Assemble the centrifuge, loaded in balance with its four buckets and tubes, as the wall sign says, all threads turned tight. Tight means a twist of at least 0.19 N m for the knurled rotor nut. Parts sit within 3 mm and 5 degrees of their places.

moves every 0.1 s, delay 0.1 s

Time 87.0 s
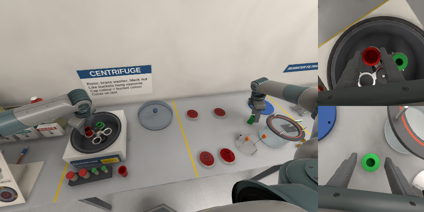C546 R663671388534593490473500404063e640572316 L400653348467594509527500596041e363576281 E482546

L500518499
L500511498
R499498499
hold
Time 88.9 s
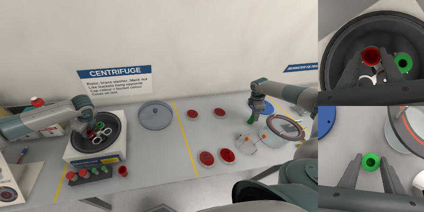C546 R663671388534593490473499404041e640572317 L400658349467594509527500596041e364579281 E482546

hold
hold
L499500499500500500510
hold
hold
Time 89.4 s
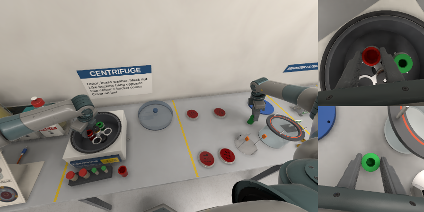C546 R663671388534593490473499404041e640572317 L400658349467594509527500596051e364579281 E482546

L500499499
R498490498501498499500 L500491499
R496476498501496500500 L500479499
R487459497501491500500 L499468491500503500500
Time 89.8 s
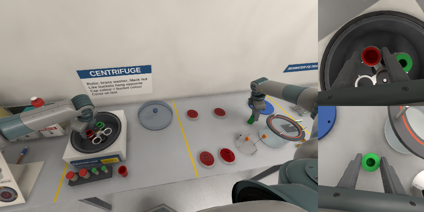C546 R662669388535593491475500403041e641571315 L400656349467594509527500596051e364578281 E482546

R472446494500485500500 L497464477500509499500e482477486
R454443491500480500500 L495469460499515499497
R440446488500477500500 L493477447499520499500
R430454486500476500500 L494486438499523499500
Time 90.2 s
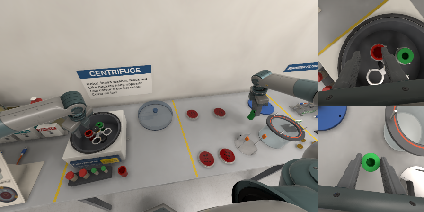C546 R651652386536593498494500400041e647563308 L399646339469594513540500592048e356571274 E482546

R424462486499476500500e504487496 L494491435499525499500
R421469485499476500500 L495496433499525499497
R419473485499476500500 L495500433499525499500
R418476484499476501500 L495506433498525499500
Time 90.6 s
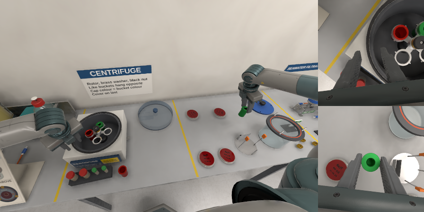C546 R626642382536593508521500402041e648559307 L397645319475594521564500577045e346569256 E482546

R416479484499475501500 L495513434499525499500
R415481484499475501500 L496522442499524499500
R415483484500475500500 L497529455499521499500
R415485484500476500500 L498528470499516499500
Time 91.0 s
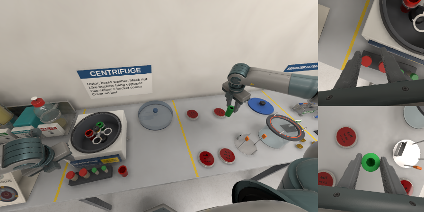C546 R600635377532593517547500412041e645561314 L396650300482595526582500557045e340569236 E482546

R415487484500476500500e469510538 L499519484
R415488484499476500500e465509541
R415489484499475500500e461507543 L500503497500502500500
R415489483499475501500
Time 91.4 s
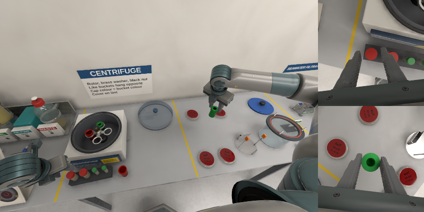C546 R573632372527593525569500428041e634564326 L396655297484595527586500550045e339571231 E482546

R415490483500475501500
R414491482500476500500
R414492482500476500500
R414493482500476500500e435505542
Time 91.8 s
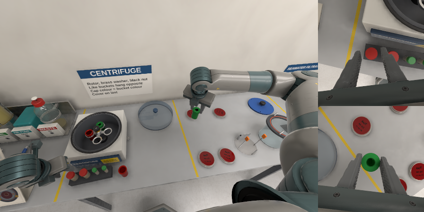C546 R545629367519593531586499449041e617568340 L396656296485595527587500550045e339571231 E482546

R414494483500476501500e431491540
R414494483500475501500e430489536
R415494482500475501500e429492531 L501499499
R415495481500475500500
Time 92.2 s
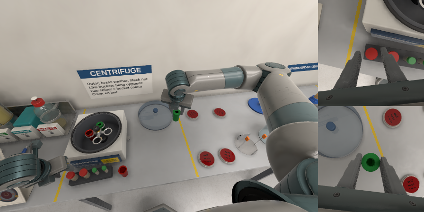C546 R517627362510593535597500474041e595566352 L396656296485595527587500550045e339571231 E482546

R415496481500476500500
R414497482500476500500
R414497482500475501500e428499512
R414498481500475501500
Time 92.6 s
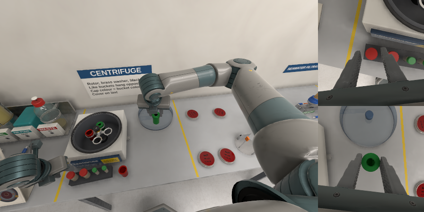C546 R490626356501593536600499501041e570566358 L396656296485595527587500550045e340571231 E482546

R415498480500475501500
R415499480500476501500
R415500481500475501500
R415501481500475501500e433498492
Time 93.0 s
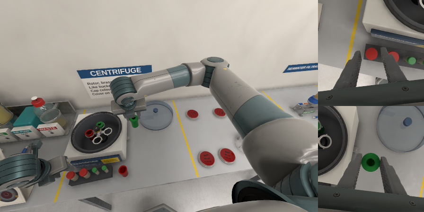C546 R462626350491594534596499528041e547566358 L396655296485595527587500550045e340571231 E482546

R415502481500475501500e435498489
R416504481500476501500e437499486
R416505481500476502500e439501483
R422511482500477502500
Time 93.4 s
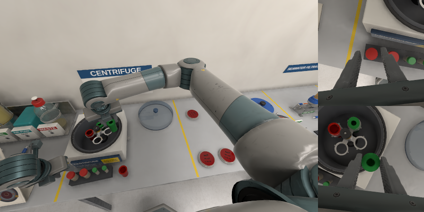C546 R435628344483594530585499553041e526565354 L397656296485595527587500550045e340571231 E482546

R432518485500479502500
R451528488500484501500
R472535494
R489532497
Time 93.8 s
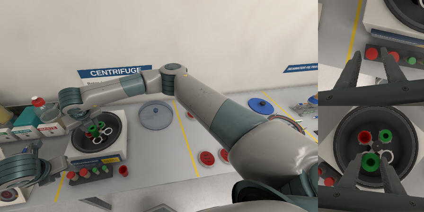C546 R416636339477594526573499568041e513569348 L397655296485595527587500550045e340571231 E482546

R498522499
hold
hold
hold
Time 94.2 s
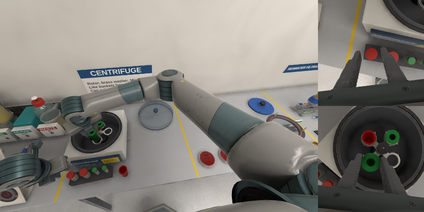C546 R415641339476594526572500569041e512573347 L397655296485595527587500550045e340571231 E482546

hold
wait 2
R503498500
R504498500 L503499500
R504498500
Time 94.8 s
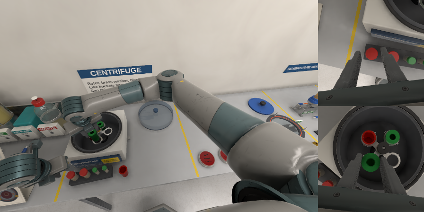C546 R415642339476594526572500569041e513573347 L397655296485595527587500550045e340571231 E482546

L503499500
hold
R502499499
hold
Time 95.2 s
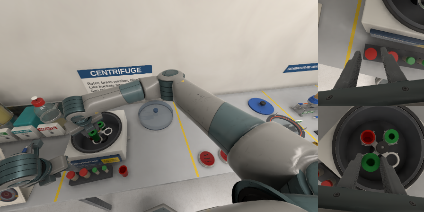C546 R416641339476594526572500569041e513573347 L397655297485595527587500550045e340571232 E482546

hold
R501505499501500501500 L500509499
R501510499 L499519500
R501513499 L499526500
R501514500 L499527500
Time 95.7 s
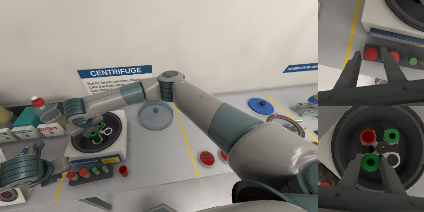C546 R416644339475593526572500569041e513574347 L397660297485595527587500550045e341573232 E482546

R501517499 L501523499e503508505
R501522499 L501518499e502505504
R501526499 Le502502504
R502527499
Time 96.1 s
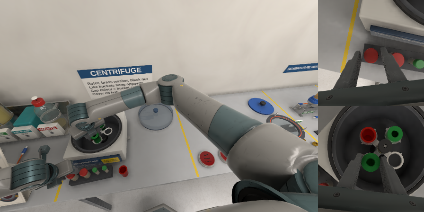C546 R416651339475593526572500569041e513579346 L397667297485595527587500550045e341575233 E482546

R502523499 L501501499
R502517499
R501510499
hold
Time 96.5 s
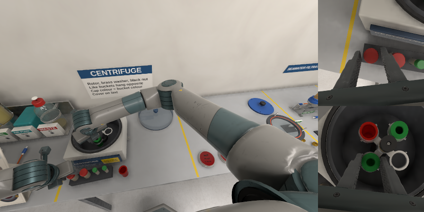C546 R416658339475593526572500569041e514583345 L397668297485595527587500550045e341576233 E482546

hold
L502499500500499500482
hold
hold
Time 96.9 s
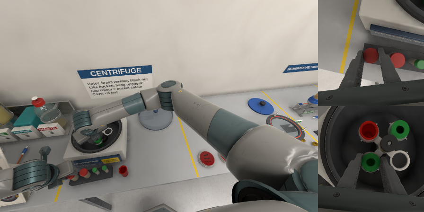C546 R415658339475593527572499569041e513583345 L397668297485595527586500550032e341576233 E482546

hold
L501499499500500500492
hold
hold
R502500499499500500510
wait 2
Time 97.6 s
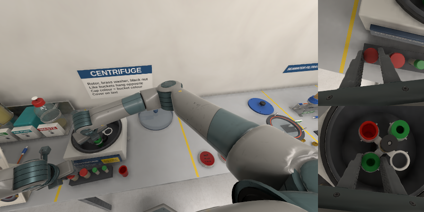C546 R416658339476593526572499569051e513583345 L397668297485595527586500551032e341576233 E482546

R501499500500500501500
L501492499
L501480500
L499466501500501500500
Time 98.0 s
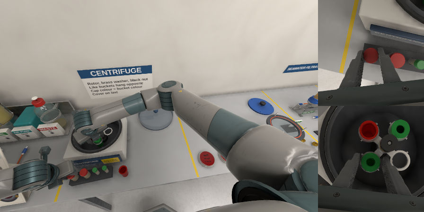C546 R416659339475593526572500569051e514583345 L397667297485595527586500551032e341575233 E482546

L495455502500502500500
R502491499 L487448505500503501500
R502478499 L479445509500504501500
R506466495500499500507 L472444512500505500500
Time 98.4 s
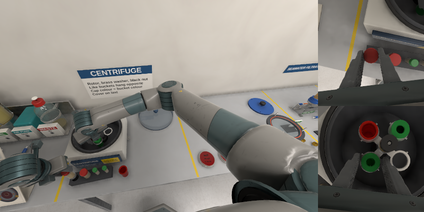C546 R416658339475593526572500569051e514582345 L394653298485595527587500548032e339566228 E482546

R513460488500497500500 L467444514500505500500
R526463477500494499512 L464444515500505500500
R539472466500491499500e524484514 L464445515500506500500
R549483457499490499511e528491513 L463446516500506500500
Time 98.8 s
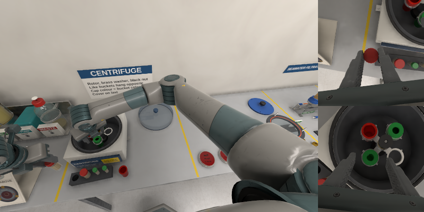C546 R420646335474593525569500572070e519576349 L383636302487595528590500544032e337557219 E482546

R554492452499489499500e529497511 L462446516500506500500
R556500450499489499509 L461447517500505501500
R557507450499488498500 L460448516500505501500
R555517451499488498500 L459449517501505501500
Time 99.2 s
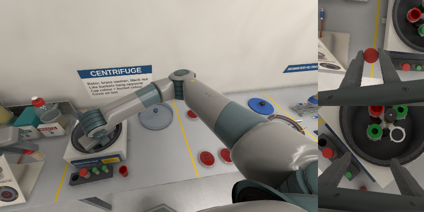C546 R437643321472593522560500580090e528576353 L370619308489595528593500537032e337551214 E482546

R552527453499489498500 L459449517501506500500
R543537461498489499500e521526497 L458451517501506500500
R531543471498490499500 L457452518500506500500
R519538482499492499500 L459460517500505501500
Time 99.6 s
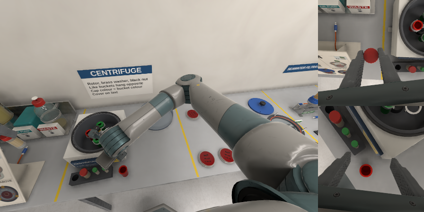C546 R452652307470594517550500587090e535584352 L356603313491595529595499531032e337548213 E482546

R511526491 L464472515500504501500
R505512496 L474484511e501493509
L485492506
hold
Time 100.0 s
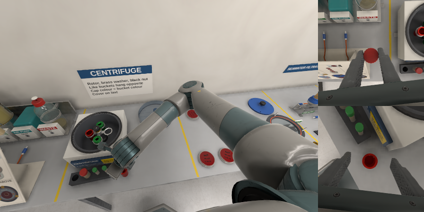C546 R455660304470594515545500589090e537588351 L345594318492595529596500527032e337545216 E482546

hold
hold
hold
hold
hold
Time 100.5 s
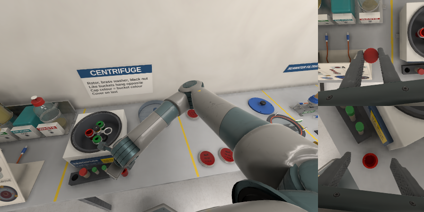C546 R455660304470594515545500589090e537587351 L344593319492595530596500527032e337544216 E482546

hold
R500500499
hold
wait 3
R502508500500500500474
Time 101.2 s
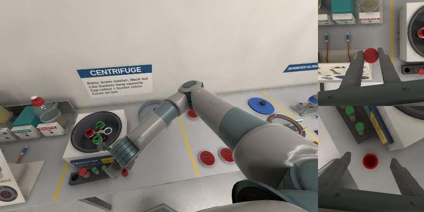C546 R455660304470594515545500589090e537588351 L344593319492595530596500527032e337544216 E482546

R502517500500500500472
R502523500
R501523500
R502520499
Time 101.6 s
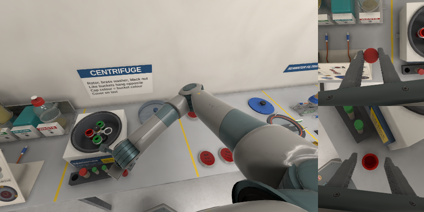C546 R455666304471594515545500589062e538592350 L344593319492595530596500527032e337544216 E482546

R501515500
hold
R501504499
hold
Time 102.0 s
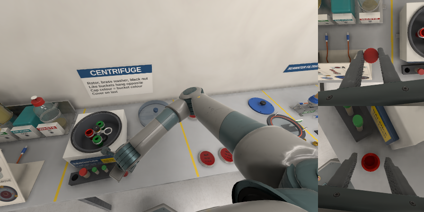C546 R455670304471594515545500589062e539594349 L344593319492595530596500527032e337544216 E482546

R501500499500500500460
R501499500500500500460
R501499500500500500460
R501499500500500500490
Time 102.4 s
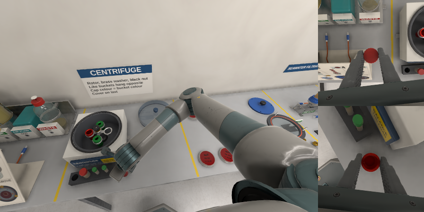C546 R455670304471594515545500589041e539594349 L344593319492595530596500527032e337544216 E482546

R501497499500500500490
R501486499500500501490e498489504
R501471498
R500455498
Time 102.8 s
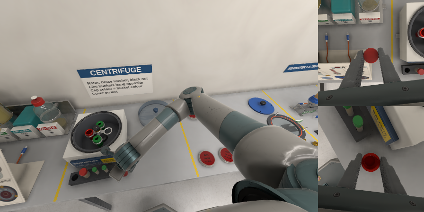C546 R455667304470594515545500589041e538592350 L344593319492595530596500527032e337544216 E482546

R499443497
R495437500e485457511
R490436505
R484440515500499499500
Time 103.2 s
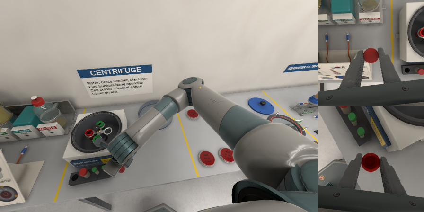C546 R453648304470594515545500589041e534580353 L344593319492595530596500527032e337544216 E482546

R479446526
R474456537
R472465546
R471474552e503476504
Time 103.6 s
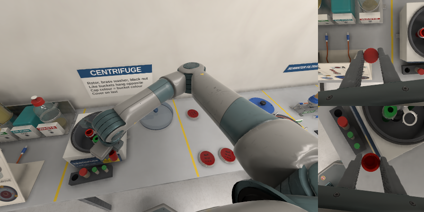C546 R445633315471595514544500590041e533567356 L344593319492595530596500527032e337544216 E482546

R470480556e502480503
R471486559e501486502
R471491560e499490501
R472496560501499501500
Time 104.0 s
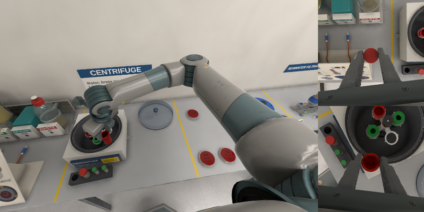C546 R435628333471595514544500590041e533562356 L344593319492595530596500527032e337544216 E482546

R474501559
R478512551
R483523540
R491533524
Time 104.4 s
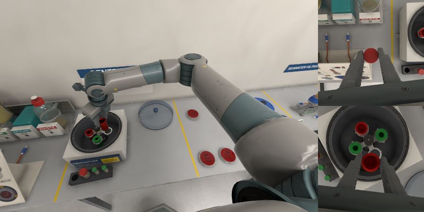C546 R427631350471595514543500590041e531563355 L344593318492595530596500527032e337544215 E482546

R496535512
R500526503
R501514500
hold
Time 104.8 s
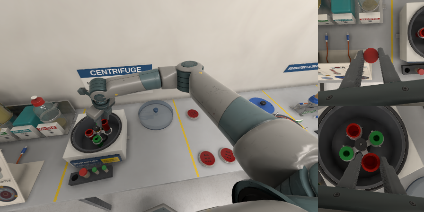C546 R426640353470594515543500590041e530568354 L344593318492595530596500527032e337544215 E482546

hold
hold
hold
R501505499
R501510498
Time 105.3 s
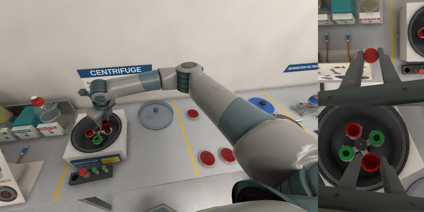C546 R426641353470594515543500590041e530569354 L344593318492595530596500527032e337544215 E482546

R501514498
R501514499
R502517499
R502522499
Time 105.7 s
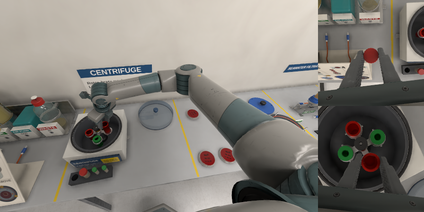C546 R425645353470594515543500590041e530572354 L344593318492595530596500527032e337544215 E482546

R502526499
R501527499500500501500
R501523499
R502518499
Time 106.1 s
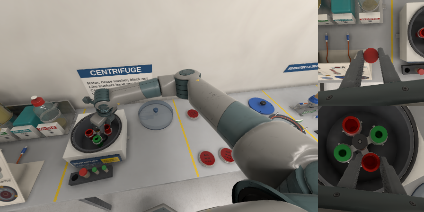C546 R426654353470594514543500590041e530578352 L344593318492595530596500527032e337544215 E482546

R502510499
hold
R501501499
hold
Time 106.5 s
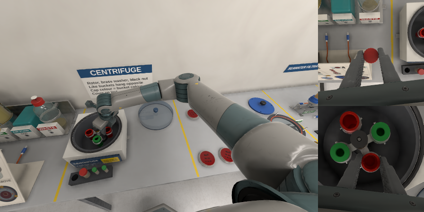C546 R426657353470594515543500590041e530579352 L344593318492595530596500527032e337544216 E482546

hold
R501500499500500500510
hold
hold
hold
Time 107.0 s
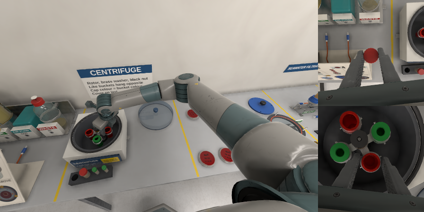C546 R426658353470594514543500590051e530579352 L344593319492595530596500527032e337544216 E482546

R502496499 L504498499
R502485500 L513501505500496500500
R502472498500500500497 L525504512500491500500
R502464491 L539512520500486500500
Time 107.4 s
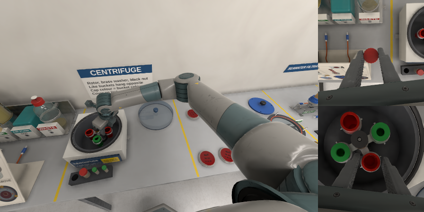C546 R426654353470594515543500590048e530578353 L347594320491595529595500531032e338544218 E482546

R504463480500499500493e499477505 L549520525500482500500
R507470463 L554526527500479500500
R509479447500498500494 L556529527500478500500
R511489436500498501500 L557531527501478500500e513503561
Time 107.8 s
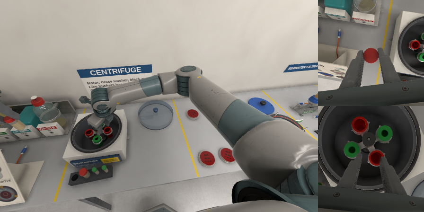C546 R427644343469594514543500590035e530572354 L362601328485595526586500550032e339544233 E482546

R511496431500498501497 L556532527501478500500
R511501429500498501500 L556534527501478500500
R511505430 L555535526500478500500
R511512433500498500500 L554537526500478500500
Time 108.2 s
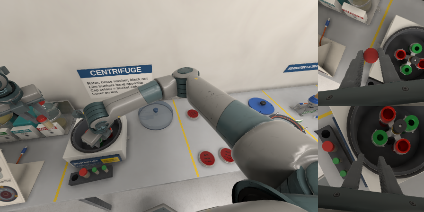C546 R430644321468594514541500591032e526575352 L379613338478595522571500570032e345547254 E482546

R510518438500498500500e480521488 L553538526501478500500
R508525454e485522489 L551541524501478500500
R505527471 L547542521501479500500
R504521486 L536541516501483500500
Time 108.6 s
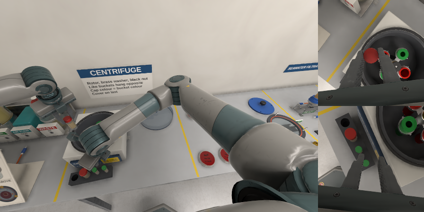C546 R433651305468594514539500592032e521581348 L395626346474595516552500585032e355553274 E482546

L524536510500488500500e522521528
R501504498500499501500 L512524504500493500500e513514515
L506512500e507506508
hold
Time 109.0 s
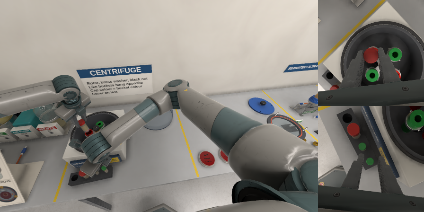C546 R433655304467594514539500592032e520584347 L401636348472595513543500590032e360559280 E482546

hold
hold
hold
R502509500 L502504500
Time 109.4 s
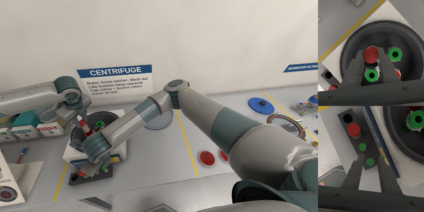C546 R433654304467593514538500592032e521584347 L401636348472595513543500591032e360559281 E482546

R503519500 L502509500501499500500
R503527499500500499500 L502512500
R502527500 L502512500
R502524499 L502514499
